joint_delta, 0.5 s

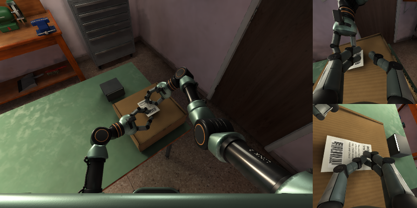R joints 43 -11 43 42 -89 -39, 585 45 118, -13 75 -65, 75 50 43, 0, tips 0 -4 144, 12 4 146, -12 4 146. L joints -16 -7 114 58 -59 -1, 466 36 159, 60 -74 -30, -79 -49 -35, 17, tips 0 18 145, 12 -17 147, -12 -16 146. Torso joints 761. Base. Head 0 54. Camera 123 0 733, 58 0 -81, 0 -100 0

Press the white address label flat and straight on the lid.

R504500485498506497500t500500500i500500500m500499500 L619536425502372600485t500493500i500510499m500507500 B500500500
